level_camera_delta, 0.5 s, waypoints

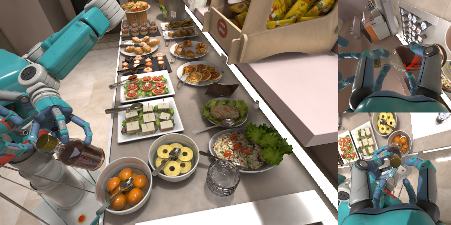R -267 225 191, 28 93 24, -71 37 -59, 61, tips 0 -37 123, 37 0 123, 0 37 123, -37 0 123. L -240 307 219, 53 25 -81, -45 89 -3, 56, tips 0 47 123, 23 0 121, 0 -22 120, -45 0 123. Camera 619, -4 70 71, 100 5 0

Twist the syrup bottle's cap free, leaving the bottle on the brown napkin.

R515535507506508504484t500507500i491500500m500491500r509500500 L500499500500500500485t499478496i493505497m492508497r531505492
